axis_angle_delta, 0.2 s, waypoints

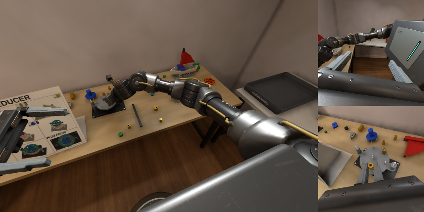R 692 63 112, 57 49 -65, 65 -76 0, 15. L 335 144 369, -17 -97 -15, -98 18 -5, 110. Base. Camera 124 -28 618, 62 -23 -75, -35 -94 0

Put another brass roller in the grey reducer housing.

right position: -0.1 -0.2 -0.4; rotation: -0.14 0.11 -0.98 0.3; gripper: 0.0
left position: 0.0 0.0 0.0
base: 0.0 0.0 0.0
